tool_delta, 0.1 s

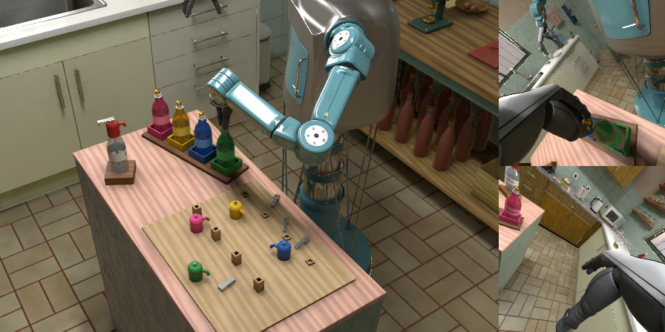R -165 973 2056, 0 100 0, -98 0 -20, 96, tips 15 -12 123, 21 106 124, 4 106 125. L -71 1038 1459, 0 100 0, 19 0 -98, 10, tips 14 -34 125, 24 -60 126, 6 -60 125. Base. Camera 2098, 0 63 77, 100 0 0

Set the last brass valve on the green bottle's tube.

R500500500 L500500499500500499506t500504500i500496500m500495500 B500500500
